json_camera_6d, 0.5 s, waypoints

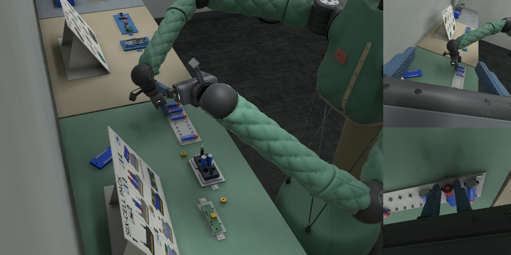R -105 -68 1774, 38 62 69, -34 -60 73, 24. L -38 -134 1212, -51 -34 79, 85 -33 41, 110. Base. Camera 1886, 2 -77 -64
{"right": {"position": [-0.105, -0.068, 1.774], "rotation": [-0.860, 0.510, 0.024, -0.337, -0.600, 0.726], "gripper": 0.024}, "left": {"position": [-0.038, -0.134, 1.212], "rotation": [-0.122, -0.882, -0.455, 0.851, -0.329, 0.410], "gripper": 0.110}, "base": [0.000, 0.000, 0.000]}

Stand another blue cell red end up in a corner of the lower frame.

{"right": {"position": [-0.105, -0.068, 1.775], "rotation": [-0.859, 0.511, 0.028, -0.337, -0.606, 0.721], "gripper": 0.000}, "left": {"position": [-0.038, -0.134, 1.212], "rotation": [-0.121, -0.882, -0.456, 0.851, -0.329, 0.410], "gripper": 0.110}, "base": [0.000, 0.000, 0.000]}
